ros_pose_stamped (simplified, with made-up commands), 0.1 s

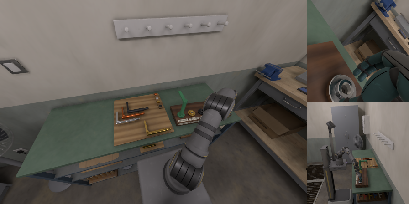R 374 -522 83, 3 -2 -100, 24 -97 2, 43, tips 13 10 104, 18 66 105, 4 65 105. Base. Camera 16 137 688, 65 -18 -73, -26 -97 0
pose: {position: {x: 0.3738, y: -0.5224, z: 0.0832}, orientation: {x: 0.992, y: 0.122, z: 0.015, w: 0.010}}
gripper: {position: 0.0433}
thumb: {thumb_x: 0.0133, thumb_y: 0.0097, thumb_z: 0.1042}
index: {index_x: 0.0182, index_y: 0.0661, index_z: 0.1048}
middle: {middle_x: 0.0039, middle_y: 0.0652, middle_z: 0.1050}
base: {forward: 0.0000, left: 0.0000, turn_left: 0.000}

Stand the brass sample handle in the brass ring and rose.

pose: {position: {x: 0.3714, y: -0.4873, z: 0.1112}, orientation: {x: 0.994, y: 0.108, z: 0.015, w: 0.005}}
gripper: {position: 0.0431}
thumb: {thumb_x: 0.0124, thumb_y: 0.0110, thumb_z: 0.1042}
index: {index_x: 0.0182, index_y: 0.0676, index_z: 0.1046}
middle: {middle_x: 0.0040, middle_y: 0.0665, middle_z: 0.1049}
